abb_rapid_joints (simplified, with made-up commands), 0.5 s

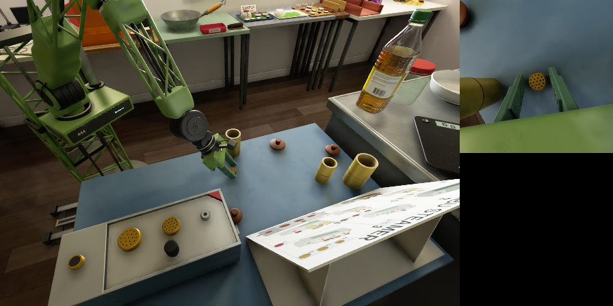R joints -1 41 113 105 15 -130, 904 78 928, 48 26 -84, 48 -88 0, 44. Torso joints 652. Base. Camera 1141 -322 1508, -37 58 -72, 85 53 -1
MoveAbsJ [-1.1,40.8,113.3,105.3,15.3,-129.7], v10, fine, tool0;
g_MoveTo 44.5;
Set_torso [652.2];
Set_base [0.0,0.0,0.0];

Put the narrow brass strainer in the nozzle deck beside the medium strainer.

MoveAbsJ [-1.1,40.9,113.3,105.4,15.3,-129.7], v10, fine, tool0;
g_MoveTo 0.2;
